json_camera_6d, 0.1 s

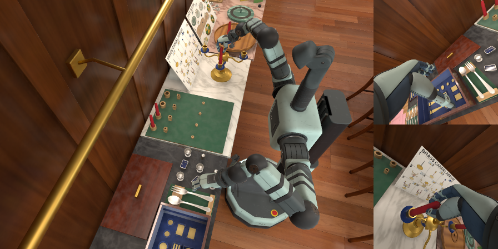R 205 -435 1519, 1 56 83, -79 -50 35, 12, tips 12 26 105, 20 51 106, 6 51 105, -9 36 47. L 82 243 1027, 2 56 83, 99 7 -7, 81, tips 13 10 103, 18 -89 104, 3 -89 105, -11 -90 102. Base. Camera 1344, -2 -56 -83
{"right": {"position": [0.205, -0.435, 1.519], "rotation": [-0.609, 0.658, -0.442, -0.793, -0.498, 0.351], "gripper": 0.012, "thumb": [0.012, 0.026, 0.105], "index": [0.020, 0.051, 0.106], "middle": [0.006, 0.051, 0.105], "ring": [-0.009, 0.036, 0.047]}, "left": {"position": [0.082, 0.243, 1.027], "rotation": [0.100, -0.825, 0.557, 0.995, 0.071, -0.073], "gripper": 0.081, "thumb": [0.013, 0.010, 0.103], "index": [0.018, -0.089, 0.104], "middle": [0.003, -0.089, 0.105], "ring": [-0.011, -0.090, 0.102]}, "base": [0.000, 0.000, 0.000]}

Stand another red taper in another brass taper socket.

{"right": {"position": [0.205, -0.435, 1.518], "rotation": [-0.609, 0.658, -0.442, -0.793, -0.498, 0.351], "gripper": 0.015, "thumb": [0.012, 0.025, 0.104], "index": [0.020, 0.052, 0.106], "middle": [0.006, 0.053, 0.105], "ring": [-0.009, 0.036, 0.047]}, "left": {"position": [0.082, 0.243, 1.027], "rotation": [0.100, -0.825, 0.556, 0.995, 0.071, -0.073], "gripper": 0.081, "thumb": [0.013, 0.010, 0.103], "index": [0.018, -0.089, 0.104], "middle": [0.003, -0.089, 0.105], "ring": [-0.011, -0.090, 0.102]}, "base": [0.000, 0.000, 0.000]}
